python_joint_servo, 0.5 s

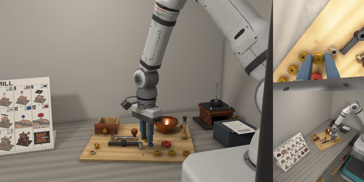R joints -26 37 119 0 24 -90, 472 204 72, 1 1 -100, 90 43 1, 24. Torso joints 512. Base. Camera -391 449 488, 94 -23 -26, -25 -97 -3
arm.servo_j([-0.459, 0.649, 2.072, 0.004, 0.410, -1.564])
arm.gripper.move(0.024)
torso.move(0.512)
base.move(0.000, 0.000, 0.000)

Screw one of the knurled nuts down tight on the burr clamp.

arm.servo_j([-0.234, 0.601, 1.983, -0.006, 0.547, -1.910])
arm.gripper.move(0.015)
